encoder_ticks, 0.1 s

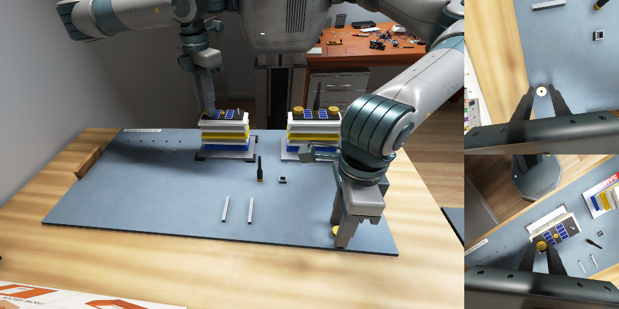R joints 89 47 -84 129 93 -95 -59, 471 -205 1012, 0 0 -100, 63 78 0, 25. L joints 83 18 -92 63 86 -83 -44, 748 121 888, 0 0 -100, -100 0 0, 40. Torso joints 729. Base. Camera 1049 -15 1344, -75 -17 -64, -15 98 -9
3065,2584,1093,3513,3106,970,1375,25,2993,2248,999,2763,3022,1104,1547,40,729,0,0,2048

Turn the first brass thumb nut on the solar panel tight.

3064,2585,1085,3514,3102,978,1807,11,2989,2247,998,2761,3020,1107,1546,40,734,0,0,2048
